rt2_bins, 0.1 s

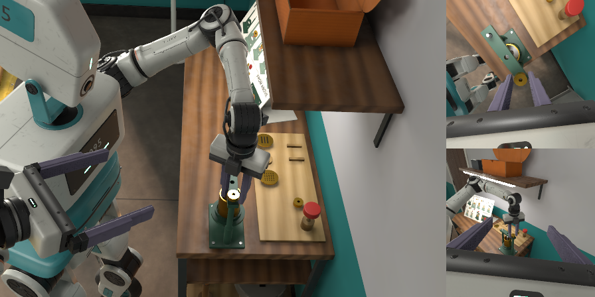R 330 -170 535, 46 85 -27, 87 -49 -7, 128. L 444 119 225, 0 0 -100, 100 -6 -1, 36. Base. Camera 624 -578 1154, -21 65 -73, 93 37 7

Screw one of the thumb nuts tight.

0 128 128 128 128 128 128 0 128 128 128 128 128 127 255 128 128 128
